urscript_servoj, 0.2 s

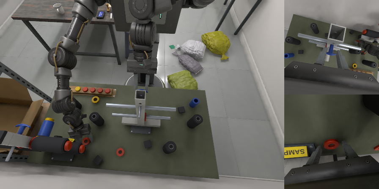R joints 61 27 -82 42 -37 -9 80, 728 -331 16, 48 13 -87, -25 97 0, 66. L joints 127 -1 -112 106 -67 2 16, 541 5 399, 49 0 -87, 0 -100 0, 32. Torso joints 835. Base. Camera 824 27 884, -45 -3 -89, -7 100 0
servoj([1.0726, 0.4785, -1.4308, 0.7381, -0.6461, -0.1507, 1.4023]) # right
rq_move(102) # right
servoj([2.2154, -0.0262, -1.9461, 1.8421, -1.1697, 0.0280, 0.2790]) # left
rq_move(181) # left
set_torso([0.835])
set_base([0.000, 0.000, 0.0000])

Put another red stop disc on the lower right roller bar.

servoj([1.0727, 0.4778, -1.4310, 0.7360, -0.6458, -0.1495, 1.4014]) # right
rq_move(194) # right
set_base([0.000, 0.000, -0.0004])
